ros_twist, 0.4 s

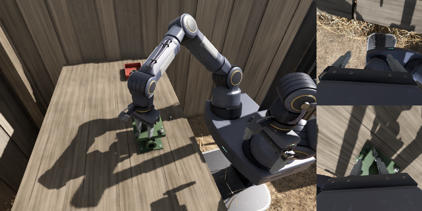R 521 -25 91, 0 0 -100, 61 -80 0, 44. L 220 220 173, 0 0 -100, 0 -100 0, 110. Base. Camera 607 440 641, -22 -72 -66, -96 29 0

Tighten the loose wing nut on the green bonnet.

right_twist: {linear: {x: 0.016, y: 0.083, z: -0.001}, angular: {x: 0.00, y: 0.00, z: 0.06}}
right_gripper: {position: 0.044}
left_twist: {linear: {x: 0.000, y: -0.001, z: 0.000}, angular: {x: 0.00, y: 0.00, z: 0.00}}
left_gripper: {position: 0.110}
cmd_vel: {linear: {x: 0.000, y: 0.000}, angular: {z: 0.000}}
